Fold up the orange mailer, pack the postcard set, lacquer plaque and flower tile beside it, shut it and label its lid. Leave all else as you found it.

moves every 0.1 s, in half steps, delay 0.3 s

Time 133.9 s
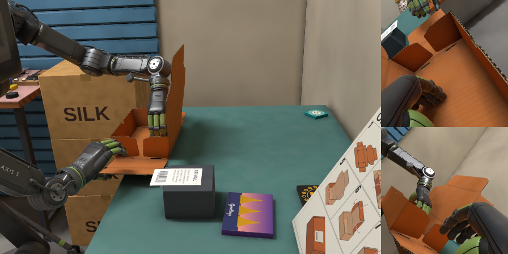C522 R445611484539562568531422554048t515515625i521578626m504578625r487579622l473581609e377548406 L468625553501600500504500600084t516505624i521406626m504405625r488404622l473404607e409576614

R528438577491500504500e532482514
R527452581493498503500e540494522
R525462582496496501500t500503500
R521476582498496502500
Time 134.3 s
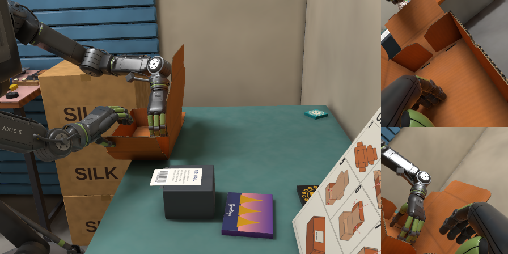C522 R450594498537569563535427559049t515514624i521578626m504578625r487579622l473581609e381541406 L468625553501600500504500600084t516504624i521406626m504405625r488404622l473404607e409576614

R516486572498496502500
R510494545
hold
R500498500500500500500
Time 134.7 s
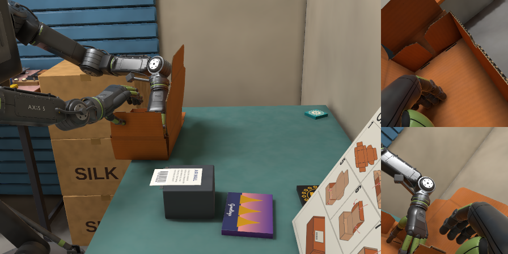C522 R454589514533571562534430562048t515515624i521578626m504578625r487579622l473581609e391543413 L468625553501600500504500600084t516504624i521406626m504405625r488404622l473404607e409576614

R500498498498502500500
R500500490493508503500
R499504473491514506500
R494518427507520495500
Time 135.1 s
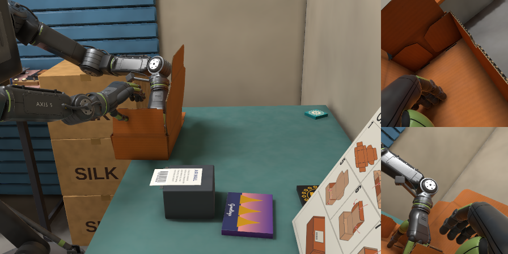C522 R454589516534572560535431563047t515516624i521578626m504578625r487579622l473581609e391544413 L468625553501600500504500600084t516504624i521406626m504405625r488404622l473404607e409576614

R490530386526522481500
R489532369533518476500e424512463
R488524384529510477500t500499500
R491514431517504485500
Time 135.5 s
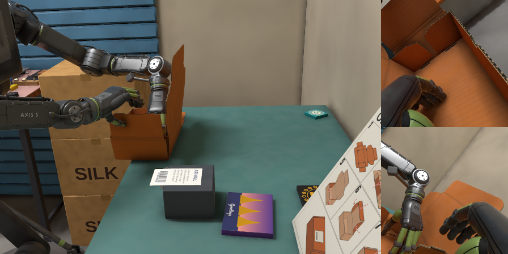C522 R454593497547564561539423550047t515516624i521578626m504578625r487579622l473581609e377551406 L468625553501600500504500600084t516504624i521406626m504405625r488404622l473404607e409576614

R496506479
hold
hold
hold
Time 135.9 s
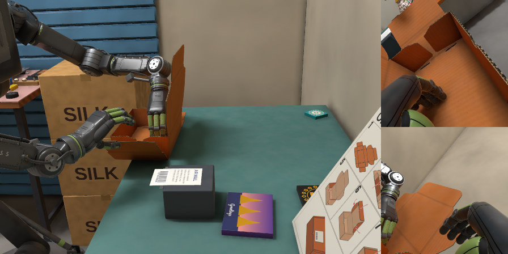C522 R453595485554552566533415541047t515516624i521578626m504578625r487579622l473581609e371551403 L468625553501600500504500600084t516504624i521406626m504405625r488404622l473404607e409576614

R487528475502500498500t500494500i500506500m500506500r500506500l500506500
R472556448507500495500
R466566436507500495500t500495500m500505500
R470564447507500493500l500501500
R495564493507500493500
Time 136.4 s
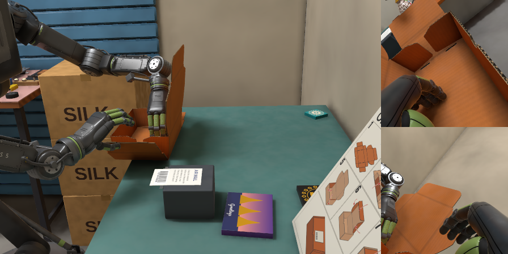C522 R451599481555551566533414539054t515513624i521582626m504581625r487582622l472585609e369553403 L468625553501600500504500600084t516504624i521406626m504405625r488404622l473404607e409576614

R519560540509500494500
R522528555
R515492550500500498500e520508514
R525462552498496500500e523486507
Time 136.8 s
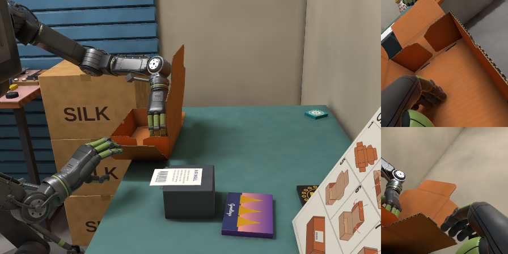C522 R447613475557544569528410534060t515510624i521584626m504584625r487585622l473587609e372563408 L468625553501600500504500600084t516505624i521406626m504405625r488404622l473404607e409576614

R539448563496492501500e531482508
R547450574494492499500e541490518
R547462583494492497500e549500530
R536478585491488494500i500501499
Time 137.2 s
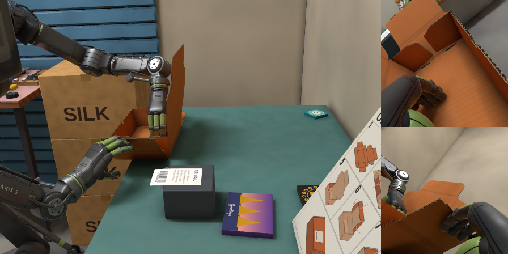C522 R452610486556542571526409533060t515509624i521584626m504584625r487585622l473587609e377562411 L468625553501600500504500600084t516504624i521406626m504405625r488404622l473404607e409576614

R525492580486484489500
R520504565474480485500
R519510549465476481500
R516516534459476480500
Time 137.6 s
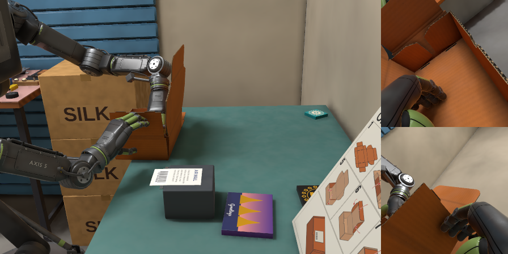C522 R461604504552545573520411541060t515509624i521584625m504584625r487585622l473587609e388562418 L468625553501600500504500600084t516504624i521406626m504405625r488404622l473404607e409576614

R514520523457480479500i500503501
R509522508458484475500i501502501
R506524499462490474500
R503516496476496485500i501498500
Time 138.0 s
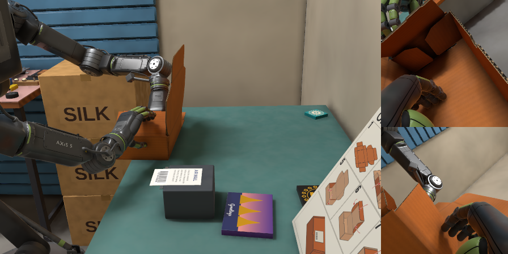C522 R464607513547556568498423564060t515509624i520584625m504584625r487585622l473587609e398556424 L468625553501600500504500600084t516505624i521406626m504405625r488404622l473404607e409576614

R500506498491498494500i501496500
Ri501495500
Ri501495500
Ri501494500
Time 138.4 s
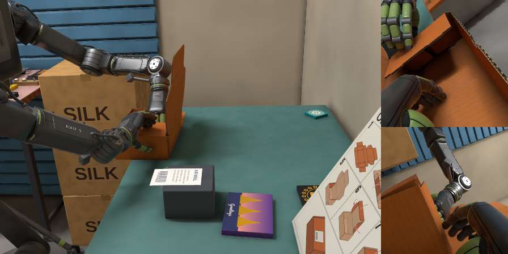C522 R466611513551563559484440578062t515509624i521589625m504584625r487585622l473587609e400552425 L468625553501600500504500600084t516504624i521406626m504405625r488404622l473404607e409576614

hold
Ri500494500
hold
hold
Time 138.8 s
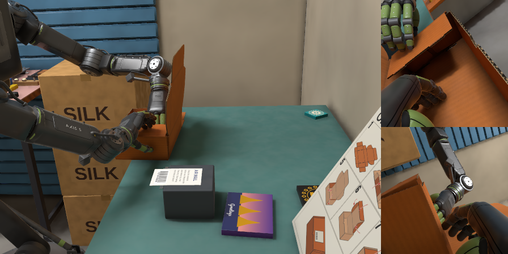C522 R466611513551563559483440578061t515509624i521586625m504584625r487585622l473587609e400552425 L468625553501600500504500600084t516504624i521406626m504405625r488404622l473404607e409576614

Ri500496500
hold
hold
hold
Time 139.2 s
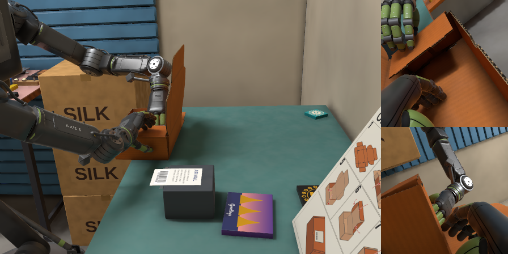C522 R466611513551563559483440578060t515509624i521584625m504584625r487585622l473587609e400552425 L468625553501600500504500600084t516504624i521406626m504405625r488404622l473404607e409576614

Le488522487
Le482534476
Le481536472
Ri500497501 Le481534470
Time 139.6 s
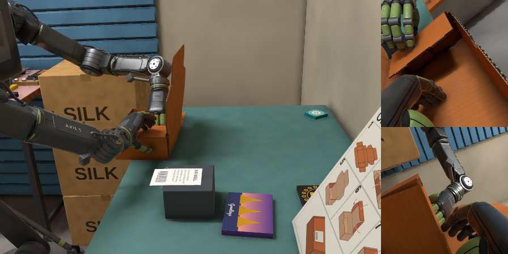C522 R466611513551563559483440578060t515509624i521584625m504584625r487585622l473587609e400552425 L468625553501600500504500600084t516504624i521406626m504405625r488404622l473404607e408577613

Le483532470
hold
hold
Ri500498500
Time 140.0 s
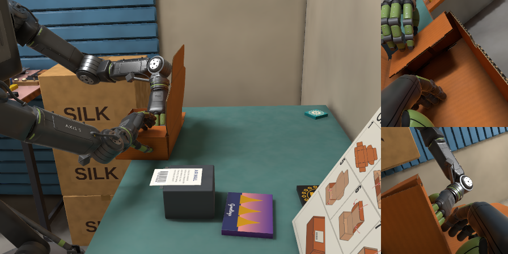C522 R466611513551563559483440578060t515509624i521584626m504584625r487585622l473587609e400552425 L468625553501600500504500600084t516504624i521406626m504405625r488404622l473404607e406583607

hold
Ri500498499
L497518506l499498499
L495506505t499497501i500497500m500498501r500498500l499497499
L495486505t499503500i500493500m500494501r500493500l499494497
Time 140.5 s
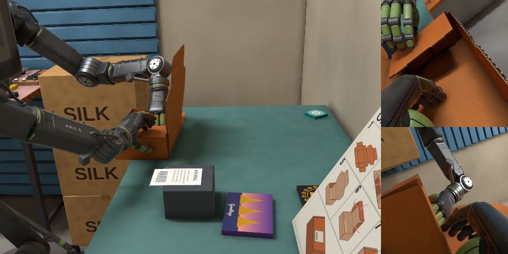C522 R466611513551563559483440578060t515509624i521584626m504584625r487585622l473587609e400552425 L468625553501600500504500600084t516504624i521406626m504405625r488404622l473404607e406584607

L493450505t499508498i500492499m500490500r500493500l500493496
L491412504t500509498i500492498r500493500l500494497
L487400504496498501500m500495500
L489406506493494503500r500497500
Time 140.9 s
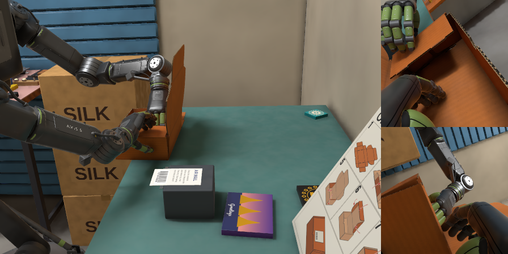C522 R466611513551563559483440578060t515509624i521584625m504584625r487585622l473587609e400552425 L468618554500600499504501600096t515509624i521398625m504396625r488397622l472398604e406583608

L489426514486482509500
L489448522475468515500
L488468530463454521500e453532523
Ri501498501 L485480534457446524500
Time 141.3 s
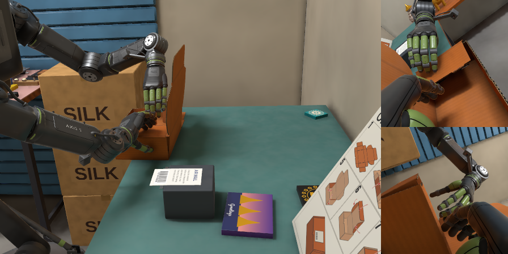C522 R466611513551563559483440578060t515509624i521584625m504584625r487585622l473587609e400552425 L466601555497600493498507600096t515513623i521394624m504393625r488393622l472396602e407580612

L484486538454442526500
L484486538456442528500
L488490532457446532500
Ri500499500 L494496529456452536500
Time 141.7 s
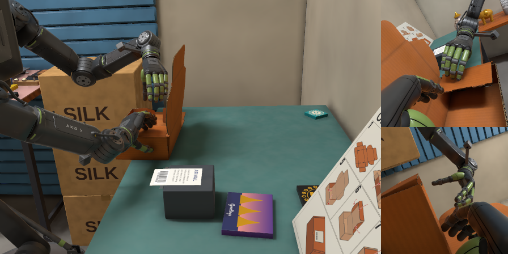C522 R466611513551563559483440578060t515509624i521584626m504584625r487585622l473587609e400552425 L463596561490591461458532585096t515512623i521394624m504393625r488393622l472396602e393588618

L501500527457460544500
L506504524457466553500
L508508522456470557500
Ri501499499 L508508520456470557500
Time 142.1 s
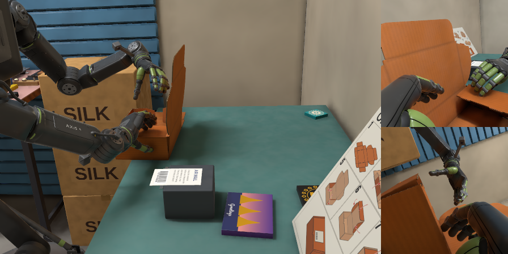C522 R466611513551563559484440578060t515509624i521584626m504584625r487585622l473587609e400552425 L462594566488570430422537550096t515512623i521394624m504393625r488393622l472396602e380595618

L508508520456470557500
L505506517459472553500
L502504511473482533500
Ri500498500 L499500504491494513500
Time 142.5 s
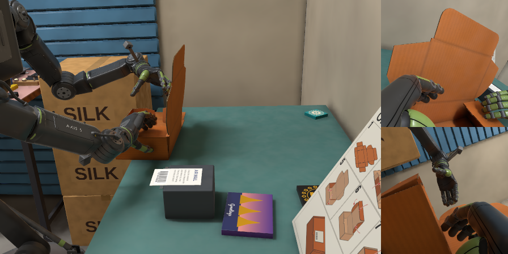C522 R466611513551563559484440578060t515509624i521585625m504584625r487585622l473587609e400552425 L464594570484536408403510521096t515512623i521394624m504393625r488393622l472396602e375598616

hold
hold
Ri500498501
hold
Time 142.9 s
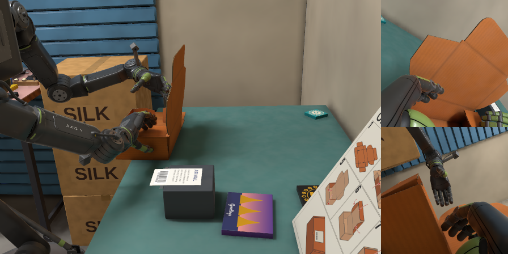C522 R466611513551563559484440578060t515509624i521584625m504584625r487585622l473587609e400552425 L464595571487523403401496512096t515512623i521394624m504393625r488393622l472396602e372599615

L496496499
hold
L496498499
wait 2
Ri501499500
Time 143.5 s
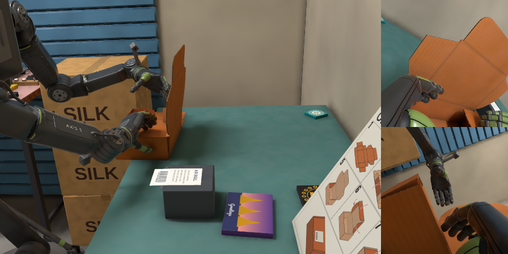C522 R466611513551563559483440578060t515509624i521584626m504584625r487585622l473587609e400552425 L464594571487523403401496512096t515512623i521394624m504393625r488393622l472396602e372599615

Li499500500m500506500r500501500
Li498500500m500526496r500519501l500505503
Li496500500m501551478r501552487l503533506
Li496501500m502552455r502561462l507559489
Li497501500m502532460r502541447l507556459
Lr501514460l502527455
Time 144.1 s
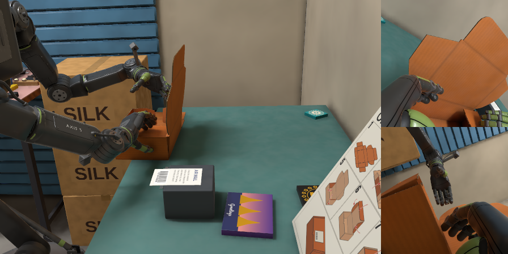C522 R466611513551563559484440578060t515509624i521585626m504584625r487585622l473587609e400552425 L464594571487523403401496512094t515513623i519394624m504413623r488407623l472400605e372599615

Ri500498499 Lm501502493r501501482l501504473
Lm500500494l500498492
L498500500r500500498l501500496
L498512500498492500500r500500499l501500498
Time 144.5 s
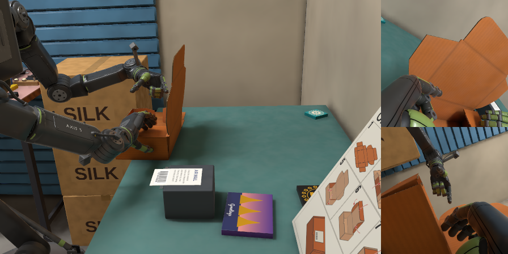C522 R466611513551563559484440578060t515509624i521585626m504584625r487585622l473587609e400552425 L464594571487523403401496512071t515512623i516396624m506456579r490460569l478462566e372599615

L500528498496484499500l500500498
Ri500498501 L501538496498480498500l500500499
L501538496498480498500
L498536498498486500500
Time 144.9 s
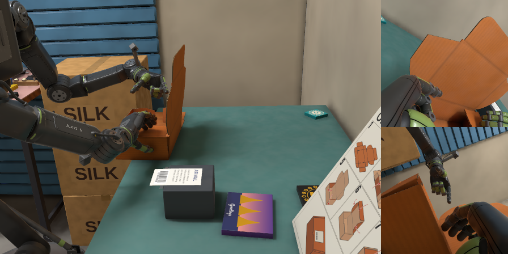C522 R466611513551563559484440578060t515509624i521584625m504584625r487585622l473587609e400552425 L464597571491522403400496508071t515513623i516396624m506456574r490460566l479461561e369601613

L498532498
Ri501499500 L500520500
hold
hold
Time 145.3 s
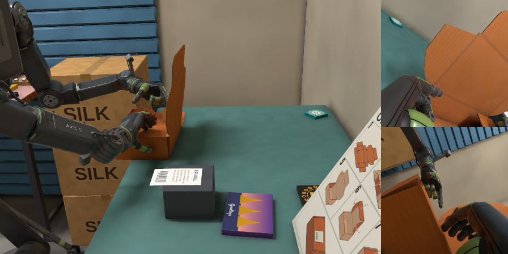C522 R466611513551563559483440578060t515509624i521584626m504584625r487585622l473587609e400552425 L465605571503521402400497497071t515513623i516396624m506456574r490460566l479461560e365604608

hold
L498506500
L500516498
L500516498
L498512500
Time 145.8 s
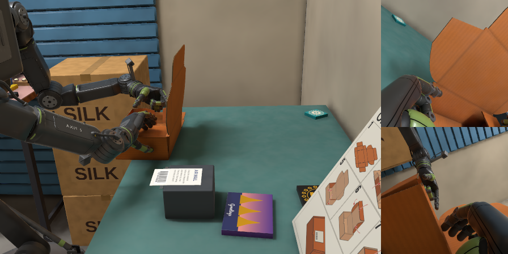C522 R466611513551563559483440578060t515509624i521585625m504584625r487585622l473587609e400552425 L465607571503521402400497497071t515513623i516396624m506456574r490460566l479461560e365604608

L498510502
L498508500i499497499
L500506498500500500500t498500500i498496498m501500501
L500506498i498495498
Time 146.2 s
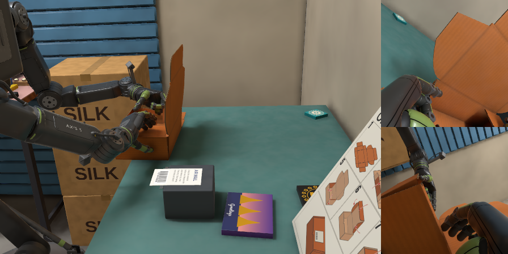C522 R466611513551563559483440578060t515509624i521585625m504584625r487585622l473587609e400552425 L465610571503521402400498497070t517512623i516397625m506457574r490460566l479461560e365604607

Lt496500500
Li499495498
Ri500498500 Lt495499500
L498510500498500498500i499495498
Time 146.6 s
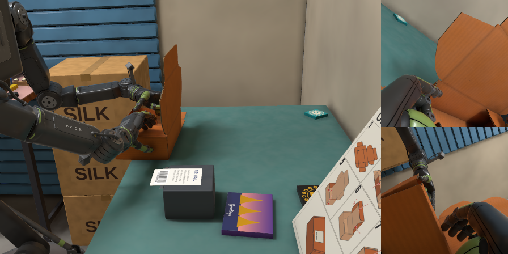C522 R466611513551563559483440578060t515509624i521585625m504584625r487585622l473587609e400552425 L465610571503521402400498496071t518513623i516396624m507457574r490460566l479461560e365604607

L498514500499500494500t494499500i498495498m500499501
L498514498
Lt491500499
Lt489500499
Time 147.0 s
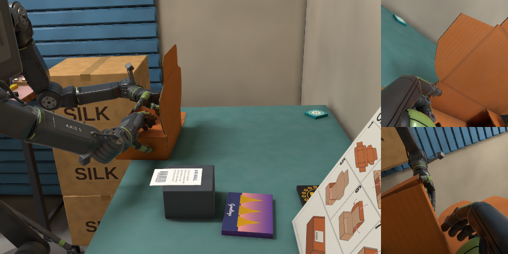C522 R466611513551563559483440578060t515509624i521584625m504584625r487585622l473587609e400552425 L465611571504520402400501496071t520512623i516394624m507457574r490460566l479461560e365604606

Lt488501499m499499501
Lt490501499
Ri501499500 Lt494493501
Lt493495500
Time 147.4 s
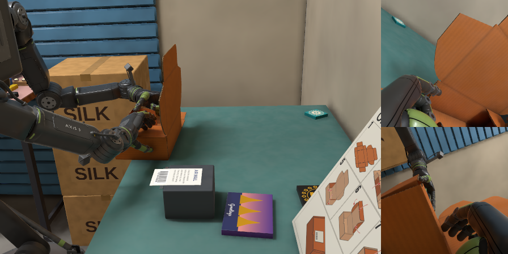C522 R466611513551563559483440578060t515509624i521584625m504584625r487585622l473587609e400552425 L465611571504521402400501496071t519512623i516394624m506457574r490460566l479461560e365604606

Lt492493500
Lt492490499i497498499
Lt493488499
Lt494487498
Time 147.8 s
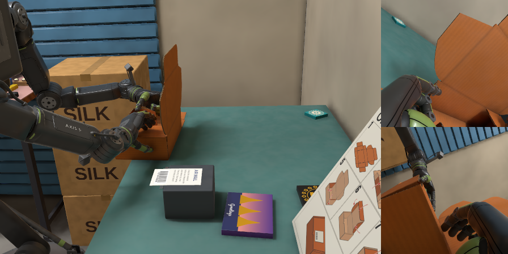C522 R466611513551563559483440578060t515509624i521584625m504584625r487585622l473587609e400552425 L465611571504521402400501496064t521504624i516394623m506456575r490460566l479461560e365604606

Lt495494499
hold
hold
hold
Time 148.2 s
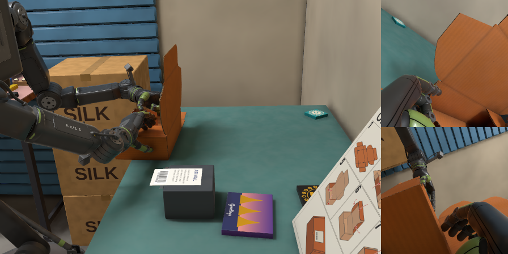C522 R466611513551563559483440578060t515509624i521584625m504584625r487585622l473587609e400552425 L465611571504521402400502496050t521490623i516394624m506456575r490460566l479461560e365604606

R491510496479508494500t500505500i500499500m500495500r500495500l500495500
R483518493460514488500i500499500
R487514495462512488500t500505500i500499500m500495500r500495500l500496500
R492514500471510492500t500504500i501499500m500495500r500495500l500496500
R496514501475508493500t500504500i502499500m500495500r500495500l500495500
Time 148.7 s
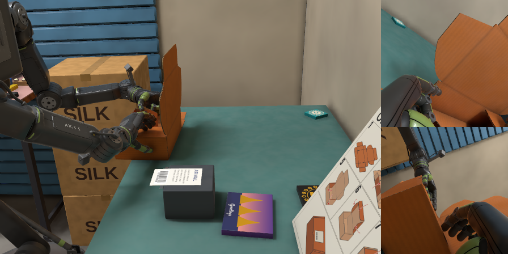C522 R465612512556567550485449585057t515512624i520586625m504582625r487582622l473583609e398550422 L465611571504521402400502496050t521491623i516394624m506456575r490460566l479461560e365604606

R498514502477508493500t500504500m500499500r500495500
R500512500477510493500t500504500m501500500r500495500l500496500
R500512500478512496500t500503500r500495500l500495500
R502510500478510496500t500503500r500495500l500495500
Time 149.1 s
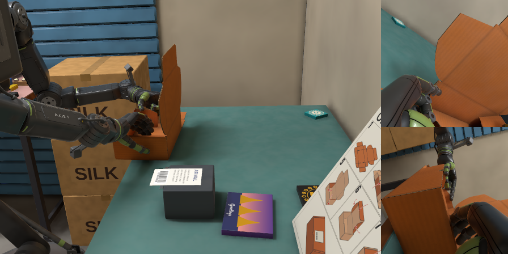C522 R464614511563571530489469595050t515517624i520588625m503577625r487576622l473578609e398550421 L465611571504520402400502496050t521490623i516394624m506456575r490460566l479461560e365604606

R502508500480510496500t500503500r500495500l500495500
R502506502480508496500t500503500r500495500l500495500e502514509
R502508502480508496500t500503500m500499500r500499500l500495500
R502510500482508497500t500503500l500495500
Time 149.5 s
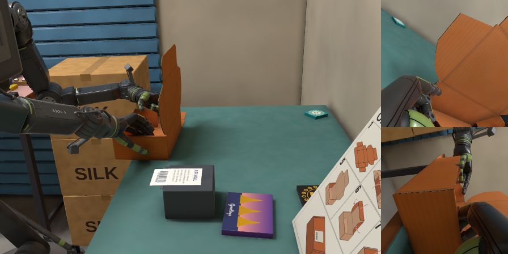C522 R464617511568572512497487599047t515521624i521588625m504579625r487569622l473571609e398552422 L465611571504520402400502496050t521490623i516394624m506456575r490460566l479461560e365604606

R502508498486506497500t500503500l500495500
R502508498488504498500t500499500i500498501r500509500l499505500
R502506498490504498500t500506498i500494500m500497499l500514500
R502504498494504499500t501517496i500488500m500494499
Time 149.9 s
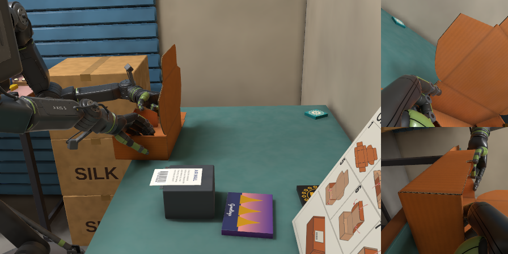C522 R464618511571571501501498600044t515524624i521588625m504579625r487568622l473566609e399554424 L465611571504520402400502496050t521490623i516394624m506456575r490460566l479461560e365605606

Rt502527491i500483499m500491498
R500502498498502500500t502522492i500485499r501498499
Rt502517493i499484497m500490498r501495499l500496500
R500498502t501509497i500490498m500493499r500497499l500494500
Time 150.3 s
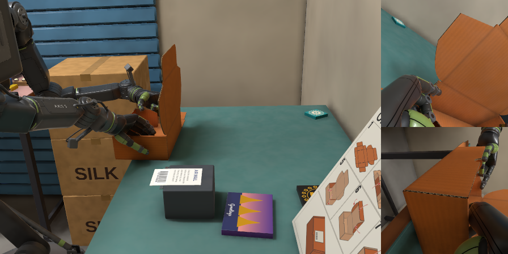C522 R464619511571570495504504600022t516539621i521580625m504574625r487577622l473578609e399555426 L465611571504520402400502496050t521490623i516394624m506456575r490460566l479461560e365605606

Rt501507498i500491499r500498500
Rt501509497r500498500l500497500
hold
hold
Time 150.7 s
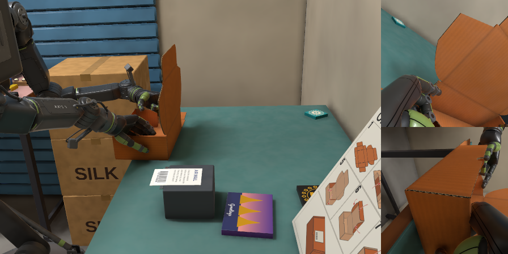C522 R464619511572570494504505600018t516540621i521576625m504571625r488573621l473573609e399556426 L465611571504520402400502496050t521490623i516394624m506456575r490460566l479461560e365605606

hold
R502500498t501511496i500491498r500498500l500499500
hold
R500500498
R500500498
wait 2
R502500502496504501500t500505498i500495499m500497499r500499500e509496508
R501500506490510500500t500499500i500499500m500499500r500501500e515498517
R500500508488512500500t500498500i500502500m500502500r500503500l500502500
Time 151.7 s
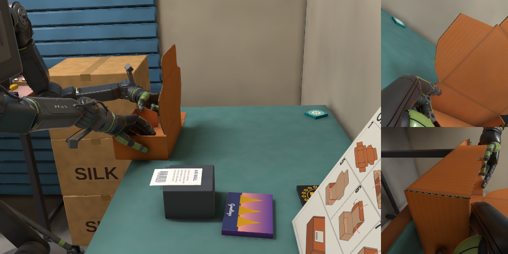C522 R464619511572570494504505600018t516541621i521576625m504571625r488569621l473571609e399556426 L465611571504520402400502496050t521490623i516394624m506456575r490460566l479461560e365605606

R500500510488512500500t500497500i500504500m500505500r500505500l500505500
R502500513486514499500i500504500m500504500r500503500
R502500511486514499500
R501500506t500502499m500498500
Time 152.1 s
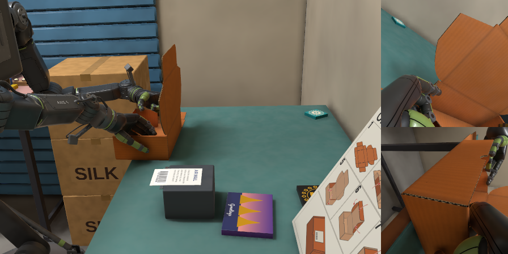C522 R464619512571569482512513598025t516536622i521579625m504573625r488572621l473574609e402556430 L465611571504520402400502496050t521490623i515394624m506456575r490460566l479461560e365605606

Rt500504499
Rt500505499
hold
Rt500506498
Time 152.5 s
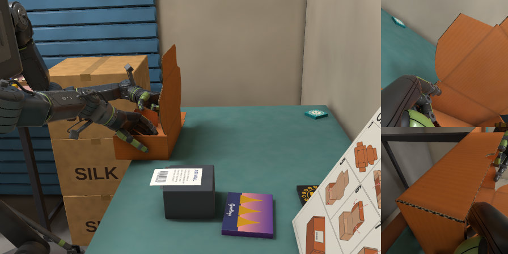C522 R464619513570567474518519597030t516533622i521582625m504574625r488573621l473576609e405557433 L465611571504520402400502496050t521490623i515394624m506456575r490460566l479461560e365605606

Rt499497501i500498500l500499500
Rt500505499i500493500m500497500
R500498500t501516495i500487499m501494499
R500498498t503524490i500485498m501493498
R500496498t503523490
Rt502524490i500488498m500493498r500496501l500496500
Rt502522491
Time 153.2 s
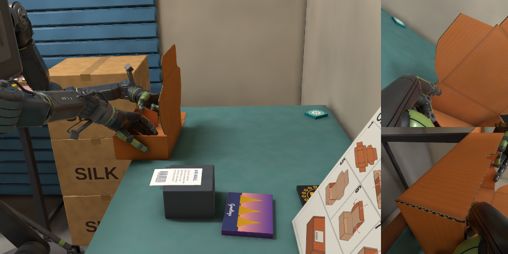C522 R464619512569567474518519597022t516535622i521575625m504570624r488573621l473575609e404557433 L465611571504520402400502496050t521490623i515394624m506456575r490460566l479461560e365605606

R500498500t502522491
Rt502523490i499488498m500492498
Ri499487498r500499500l500499500
hold
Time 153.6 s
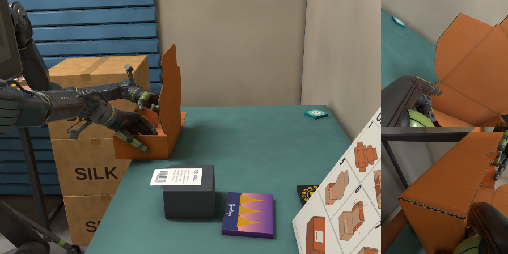C522 R464619512570567474518518597020t516537622i521574625m504570624r488570622l473572609e404556433 L465611571504520402400502496050t521490623i515394624m506456575r490460566l479461560e365605606

hold
hold
hold
R502496502
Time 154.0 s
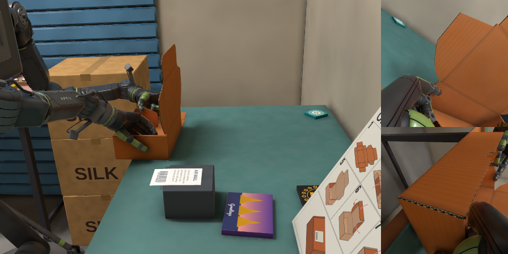C522 R464619512570567474518518597019t516538622i521574625m504569624r488569622l473571609e404556433 L465611571504520402400502496050t521490623i515394624m506456575r490460566l479461560e365605606

Rt502523490i500487497m500492498r500499500l499498500
hold
hold
hold
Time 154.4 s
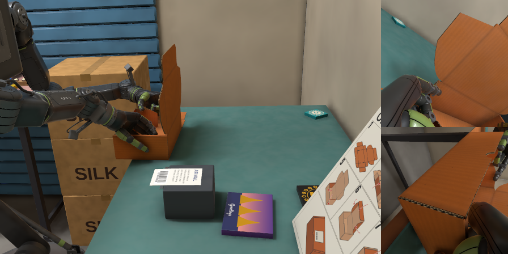C522 R464618512570567474518519597018t516538622i521573625m504569624r488569622l473571609e404556433 L465611571504520402400502496050t521490623i515394623m506456575r490460566l479461560e365604606

hold
hold
hold
hold
